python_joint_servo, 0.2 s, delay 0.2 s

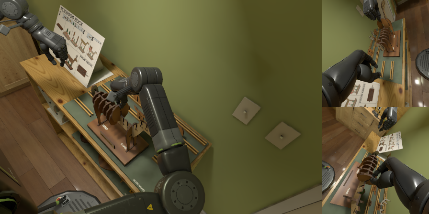R joints 88 30 -75 95 104 -70 -22, 437 -4 1138, -1 1 -100, 6 100 1, 0, tips 16 36 125, 16 52 126, 6 45 64, -10 42 57, -21 41 52. L joints 82 82 -64 115 110 -72 -21, 376 310 1151, -1 0 -100, -58 82 0, 5, tips 15 -32 125, 16 -61 125, 6 -43 74, -10 -40 66, -22 -39 60. Torso joints 377. Base. Camera 145 -382 1703, 54 36 -76, 68 -72 14
right.servo_j([1.543, 0.523, -1.301, 1.663, 1.813, -1.213, -0.381])
right.gripper.move(0.000)
right.move_thumb(0.016, 0.036, 0.125)
right.move_index(0.016, 0.052, 0.126)
right.move_middle(0.006, 0.045, 0.064)
right.move_ring(-0.010, 0.042, 0.057)
right.move_little(-0.021, 0.041, 0.052)
left.servo_j([1.435, 1.428, -1.121, 1.999, 1.918, -1.265, -0.373])
left.gripper.move(0.005)
left.move_thumb(0.015, -0.032, 0.125)
left.move_index(0.016, -0.061, 0.125)
left.move_middle(0.006, -0.043, 0.074)
left.move_ring(-0.010, -0.040, 0.066)
left.move_little(-0.022, -0.039, 0.060)
torso.move(0.377)
base.move(0.000, 0.000, 0.000)

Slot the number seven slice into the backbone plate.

right.servo_j([1.533, 0.525, -1.304, 1.669, 1.805, -1.206, -0.381])
right.move_thumb(0.018, 0.046, 0.122)
right.move_index(0.017, 0.049, 0.124)
right.move_ring(-0.010, 0.042, 0.058)
left.move_thumb(0.016, -0.032, 0.125)
left.move_index(0.016, -0.060, 0.125)
left.move_little(-0.021, -0.039, 0.060)
